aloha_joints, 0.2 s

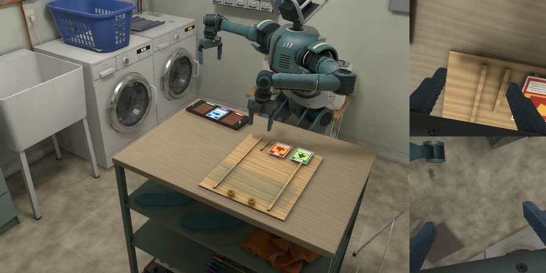R joints 97 59 -75 116 -76 107 -39, 382 -244 160, -1 1 -100, 99 16 -1, 110. L joints 109 65 -107 104 -82 89 -113, 441 337 75, -1 0 -100, -49 87 0, 76. Torso joints 312. Base. Camera 1259 1448 875, -38 -76 -53, -90 44 1
[1.905, 1.139, -1.872, 1.812, -1.432, 1.545, -1.980, 0.69, 1.696, 1.023, -1.305, 2.032, -1.326, 1.869, -0.677, 1.00, 0.312, 0.000, 0.000, 0.000]

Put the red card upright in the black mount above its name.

[1.908, 1.270, -1.862, 1.779, -1.472, 1.589, -2.125, 0.69, 1.696, 1.023, -1.306, 2.031, -1.327, 1.869, -0.678, 1.00, 0.312, 0.000, 0.000, 0.000]
